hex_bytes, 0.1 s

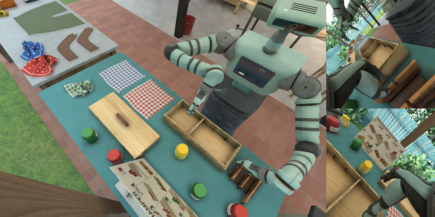R 219 666 449, 0 100 0, -68 0 -73, 81, tips 13 -10 103, 18 89 104, 3 90 105. L 456 785 172, 0 100 0, 65 0 -76, 26, tips 12 -20 104, 18 -59 105, 4 -59 106. Base. Camera 1646, 6 83 55, 100 -7 0

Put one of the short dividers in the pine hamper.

8008008008008008000008008008008008008008008008007FA805853800800800ACB800800800800800800800800800800800800
